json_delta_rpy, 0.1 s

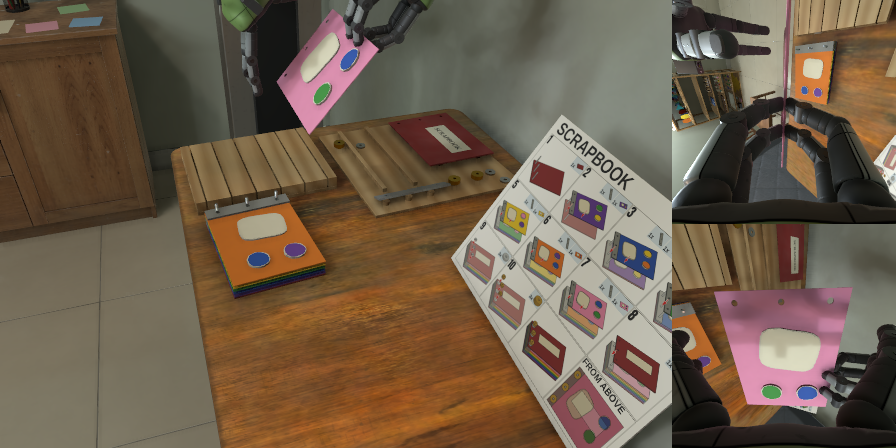R 550 -79 331, 0 71 -71, 0 71 71, 126, tips 18 -101 127, 18 101 130, -18 102 128, -18 -103 128. L 640 -10 365, 0 -71 -71, 0 71 -71, 0, tips 18 6 145, 18 -5 146, -18 -6 146, -18 6 145. Base. Camera 1465 -312 654, -77 25 -59, 31 95 0

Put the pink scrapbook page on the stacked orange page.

{"right": {"position": {"x": 0.8, "y": 3.5, "z": -3.8}, "rotation": {"roll": 0.3, "pitch": 0.0, "yaw": 0.0}, "thumb": {"thumb_x": 0.0, "thumb_y": 1.1, "thumb_z": 1.1}, "index": {"index_x": 0.0, "index_y": -0.6, "index_z": 1.5}, "middle": {"middle_x": 0.0, "middle_y": -1.0, "middle_z": 0.9}, "ring": {"ring_x": 0.0, "ring_y": 0.4, "ring_z": 1.2}}}
